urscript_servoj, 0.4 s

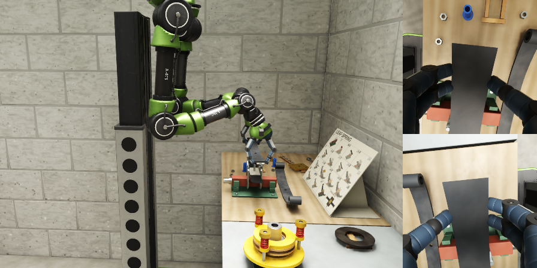R joints -24 -13 119 -24 -74 -160, 416 -143 1038, -2 -19 -98, -100 0 2, 38, tips 0 -28 144, 12 27 146, -12 27 146. L joints -23 -14 120 -24 -74 -160, 414 151 1038, -2 19 -98, 100 2 -2, 38, tips 0 29 144, 12 -26 146, -12 -26 146. Torso joints 830. Base. Camera 258 -1392 1435, -6 97 -23, 100 6 1
servoj([-0.4271, -0.2245, 2.0834, -0.4238, -1.2899, -2.7882]) # right
rq_move(178) # right
set_thumb([0.000, -0.028, 0.144]) # right
set_index([0.012, 0.027, 0.146]) # right
set_middle([-0.012, 0.027, 0.146]) # right
servoj([-0.4042, -0.2363, 2.0948, -0.4207, -1.2891, -2.7891]) # left
rq_move(178) # left
set_thumb([0.000, 0.029, 0.144]) # left
set_index([0.012, -0.026, 0.146]) # left
set_middle([-0.012, -0.026, 0.146]) # left
set_torso([0.830])
set_base([0.000, 0.000, 0.0000])

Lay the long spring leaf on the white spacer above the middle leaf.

servoj([-0.4278, -0.2351, 2.0443, -0.4309, -1.2452, -2.7669]) # right
rq_move(208) # right
set_thumb([0.000, 0.010, 0.126]) # right
set_index([0.012, -0.006, 0.132]) # right
set_middle([-0.012, -0.006, 0.132]) # right
servoj([-0.4090, -0.2466, 2.0556, -0.4296, -1.2463, -2.7648]) # left
rq_move(208) # left
set_thumb([0.000, -0.010, 0.126]) # left
set_index([0.012, 0.007, 0.132]) # left
set_middle([-0.012, 0.006, 0.132]) # left
